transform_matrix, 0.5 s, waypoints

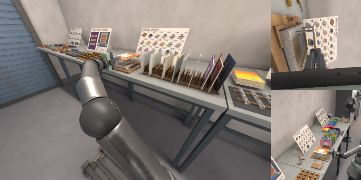R 697 155 82, 73 -69 0, 0 0 100, 3. Base. Head -9 34. Camera 20 137 256, 82 -12 -56, -15 -99 0
matrix: 0.686 0.001 0.728 0.697 0.728 -0.003 -0.686 0.155 0.002 1.000 -0.003 0.082; gripper: 0.003
base: 0.000 0.000 0.000
head: -0.151 0.594

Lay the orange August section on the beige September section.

matrix: 0.686 0.001 0.728 0.697 0.728 -0.001 -0.686 0.155 0.001 1.000 -0.001 0.055; gripper: 0.018
